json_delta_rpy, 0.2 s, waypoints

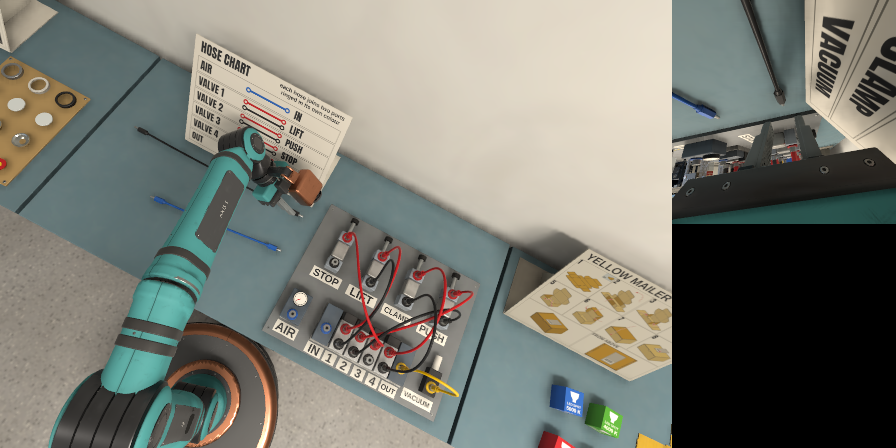R 641 181 62, 18 -62 -76, 96 28 0, 30. Base. Camera 369 -26 961, 33 9 -94, 68 -72 17

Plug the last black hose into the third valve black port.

{"arm": {"position": {"x": 1.1, "y": 1.0, "z": -32.4}, "rotation": {"roll": 0.0, "pitch": 0.0, "yaw": -0.3}}}
